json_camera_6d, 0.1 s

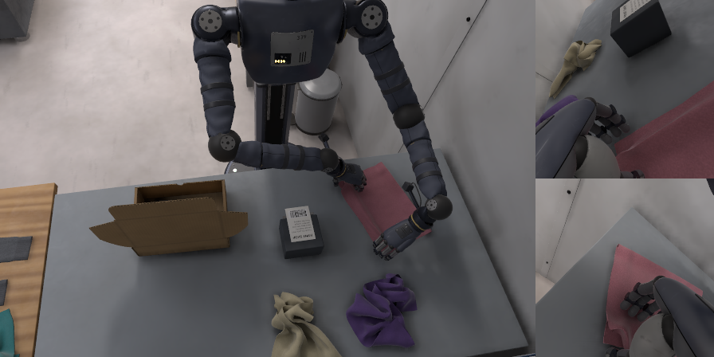R 274 14 1353, -2 49 87, 99 -13 10, 52, tips 15 13 124, 21 80 125, 4 79 125, -13 79 122, -28 81 110. L 380 208 1244, -2 50 87, 88 -40 25, 52, tips 15 -12 124, 21 -78 125, 4 -81 125, -13 -77 122, -29 -81 110. Base. Camera 1196, 3 -49 -87
{"right": {"position": [0.274, 0.014, 1.353], "rotation": [-0.163, -0.861, 0.482, 0.986, -0.132, 0.098], "gripper": 0.052, "thumb": [0.015, 0.013, 0.124], "index": [0.021, 0.080, 0.125], "middle": [0.004, 0.079, 0.125], "ring": [-0.013, 0.079, 0.122], "little": [-0.028, 0.081, 0.110]}, "left": {"position": [0.380, 0.208, 1.244], "rotation": [-0.473, -0.771, 0.427, 0.881, -0.401, 0.251], "gripper": 0.052, "thumb": [0.015, -0.012, 0.124], "index": [0.021, -0.078, 0.125], "middle": [0.004, -0.081, 0.125], "ring": [-0.013, -0.077, 0.122], "little": [-0.029, -0.081, 0.110]}, "base": [0.000, 0.000, 0.000]}

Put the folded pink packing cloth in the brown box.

{"right": {"position": [0.272, 0.015, 1.352], "rotation": [-0.163, -0.861, 0.482, 0.986, -0.132, 0.098], "gripper": 0.053, "thumb": [0.015, 0.013, 0.124], "index": [0.021, 0.081, 0.125], "middle": [0.004, 0.081, 0.125], "ring": [-0.012, 0.081, 0.122], "little": [-0.028, 0.083, 0.109]}, "left": {"position": [0.378, 0.210, 1.243], "rotation": [-0.473, -0.771, 0.427, 0.881, -0.401, 0.251], "gripper": 0.052, "thumb": [0.015, -0.013, 0.124], "index": [0.021, -0.081, 0.125], "middle": [0.004, -0.081, 0.125], "ring": [-0.013, -0.081, 0.122], "little": [-0.028, -0.083, 0.109]}, "base": [0.000, 0.000, 0.000]}
